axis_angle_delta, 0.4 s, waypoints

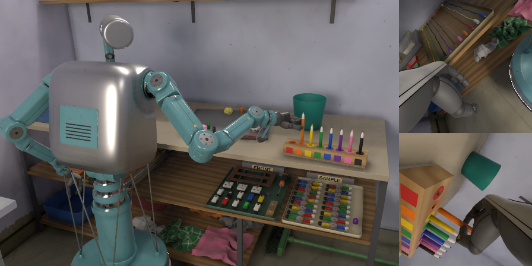R 345 -758 884, 0 -98 -22, 100 0 0, 0, tips 18 35 106, 19 55 108, 6 45 63. L 111 323 478, -26 0 -97, -97 0 26, 46, tips 15 -16 124, 21 -77 125, 4 -77 125. Base. Camera -1123 -945 1456, 84 38 -38, 40 -92 -4

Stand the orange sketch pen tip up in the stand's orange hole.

right position: 0.0 0.0 -0.8; rotation: 0.73 -0.69 -0.03 0.3; gripper: 0.0; thumb: 0.2 1.3 -0.7; index: 0.3 -1.3 -0.9; middle: 0.0 0.0 0.0
left position: 0.0 0.0 0.0; gripper: 4.6; thumb: 0.0 0.0 0.0; index: 0.0 -0.1 0.0; middle: 0.0 -0.1 0.0
base: 0.0 -0.1 0.0
